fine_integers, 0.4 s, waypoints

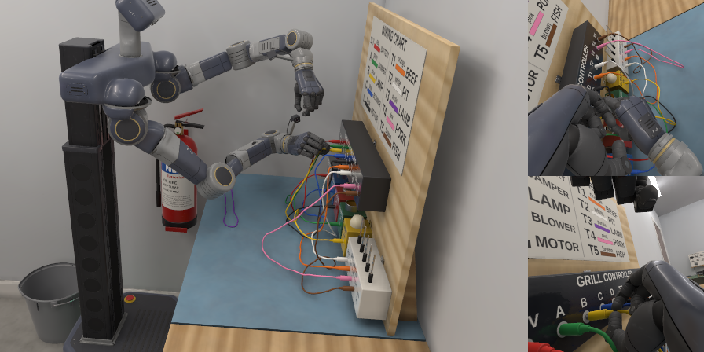R 658 -56 245, 91 -35 -23, -11 -73 67, 0, tips 17 36 107, 19 51 109, 6 45 63, -10 43 56, -22 42 51. L 564 18 331, -2 3 -100, -40 92 3, 10, tips 18 -29 106, 18 -65 108, 7 -43 74, -10 -40 66, -21 -39 60. Base. Camera 486 -1471 786, -2 91 -41, 100 5 7
65793,-5634,24519,20083,3998,13726,0,1674,3622,10666,1907,5149,10869,611,4464,6311,-1035,4263,5630,-2184,4165,5134,56400,1832,33089,6337,-30658,-471,994,1769,-2917,10602,1753,-6481,10752,657,-4341,7385,-1017,-4002,6609,-2146,-3864,5985,0,0,0

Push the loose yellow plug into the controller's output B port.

66602,-5795,24319,20122,4104,13728,93,1980,5417,9578,2312,3540,9576,607,4465,6310,-1055,4288,5602,-2114,4128,5195,56552,1799,33001,6337,-30651,-479,1029,1700,-2871,10673,1749,-6471,10745,655,-4348,7404,-1026,-4002,6566,-2118,-3859,5993,9,0,0
